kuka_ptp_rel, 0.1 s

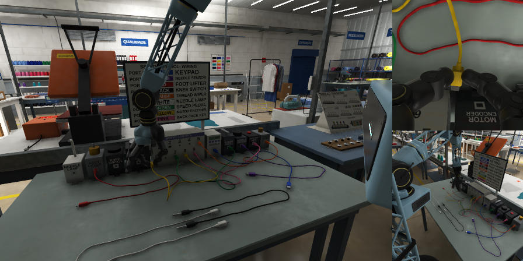R joints 11 61 16 93 -46 26 -20, 800 -21 92, 13 -8 -99, 54 84 0, 8, tips 0 -17 175, 30 94 176, 0 15 177, -30 95 176. Torso joints 715. Camera 196 412 451, 61 -73 -30, -77 -64 -1

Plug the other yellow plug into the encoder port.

PTP_REL {A1 0.58, A2 2.10, A3 1.35, A4 -3.36, A5 -0.02, A6 1.14, A7 -3.23}
GRIP(0.0)
